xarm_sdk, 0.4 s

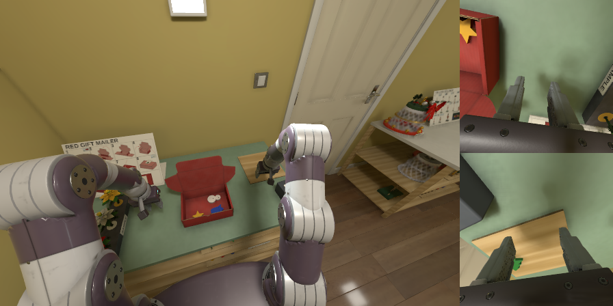R 505 -323 102, 32 -5 -95, 15 99 0, 66. L 433 210 126, 15 -4 -99, -1 100 -5, 36. Base. Camera 24 -20 728, 73 -18 -66, -23 -97 0
right.set_servo_cartesian([504.7, -322.7, 102.0, -179.9, 18.6, 171.6])
right.set_gripper_position(598)
left.set_servo_cartesian([433.3, 209.9, 126.3, -177.4, 8.7, -179.1])
left.set_gripper_position(327)
base.move(0.0, 0.0, 0.0)

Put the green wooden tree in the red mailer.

right.set_servo_cartesian([579.0, -392.8, 90.2, -179.6, 22.1, 165.4])
left.set_servo_cartesian([433.4, 209.9, 126.2, -177.4, 8.7, -179.1])
base.move(0.0, 0.1, 0.0)
